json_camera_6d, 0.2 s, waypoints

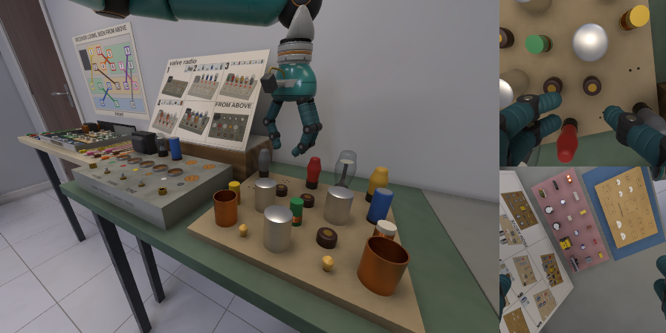R 383 4 -260, 0 92 39, -66 -30 69, 126, tips 0 -75 146, 12 74 147, -12 74 147. L 79 -45 383, 1 92 39, -70 -27 66, 37, tips 0 28 145, 12 -27 147, -12 -27 147. Base. Head 49 23. Camera 236, 0 -92 -39
{"right": {"position": [0.383, 0.004, -0.260], "rotation": [-0.752, 0.258, -0.607, -0.659, -0.298, 0.690], "gripper": 0.126, "thumb": [0.000, -0.075, 0.146], "index": [0.012, 0.074, 0.147], "middle": [-0.012, 0.074, 0.147]}, "left": {"position": [0.079, -0.045, 0.383], "rotation": [-0.715, 0.280, -0.640, -0.699, -0.273, 0.661], "gripper": 0.037, "thumb": [0.000, 0.028, 0.145], "index": [0.012, -0.027, 0.147], "middle": [-0.012, -0.027, 0.147]}, "base": [0.000, 0.000, 0.000], "head": [0.849, 0.400]}

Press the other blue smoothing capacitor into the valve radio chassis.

{"right": {"position": [0.383, 0.004, -0.260], "rotation": [-0.752, 0.257, -0.607, -0.659, -0.299, 0.690], "gripper": 0.126, "thumb": [0.000, -0.075, 0.146], "index": [0.012, 0.074, 0.147], "middle": [-0.012, 0.074, 0.147]}, "left": {"position": [0.130, -0.030, 0.361], "rotation": [-0.757, 0.263, -0.599, -0.654, -0.290, 0.699], "gripper": 0.037, "thumb": [0.000, 0.027, 0.146], "index": [0.012, -0.026, 0.146], "middle": [-0.012, -0.027, 0.147]}, "base": [0.000, 0.000, 0.000], "head": [0.849, 0.400]}
